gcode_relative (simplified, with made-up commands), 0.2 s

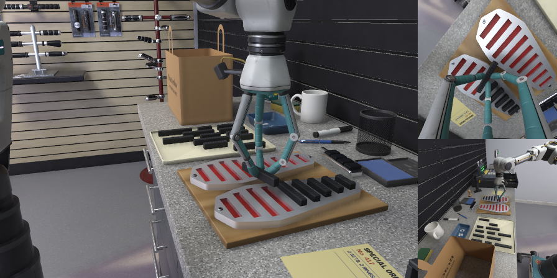R 604 -280 65, -1 1 -100, 93 38 0, 13, tips 0 -12 199, 10 8 199, -11 8 199. Base. Camera 432 -833 323, 13 94 -33, 99 -14 -1

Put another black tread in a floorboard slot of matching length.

G91 G1 X7.1 Y-14.7 Z-4.1 A-0.3 B-0.3 C-4.4 S0.0
